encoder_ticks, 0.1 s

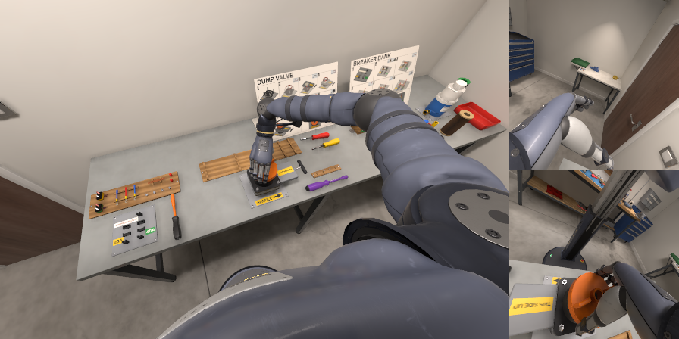R joints 70 37 -98 71 115 -83 -121, 468 -216 997, 0 0 -100, -85 53 0, 93, tips 15 -8 124, 21 100 125, 4 100 126, -13 95 123, -27 95 107. L joints -1 139 22 138 -97 103 14, 398 404 1463, 74 40 -54, 48 -88 0, 96, tips 15 12 123, 21 -106 124, 4 -106 125, -13 -107 122, -28 -104 102. Torso joints 917. Base. Head -22 57. Camera 115 -27 1614, 50 -21 -84, -38 -92 0
2848,2475,928,2855,3361,1107,670,93,15,-8,124,21,100,125,4,100,126,-13,95,123,-27,95,107,2032,3630,2301,3620,947,3214,2206,96,15,12,123,21,-106,124,4,-106,125,-13,-107,122,-28,-104,102,917,0,0,2048,1794,2700

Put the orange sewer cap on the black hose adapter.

2838,2469,929,2845,3357,1112,663,78,14,20,127,20,84,128,4,90,125,-13,91,122,-28,96,106,2032,3629,2301,3620,947,3214,2206,96,15,12,123,21,-106,124,4,-106,125,-13,-107,122,-28,-104,102,917,0,0,2048,1795,2699
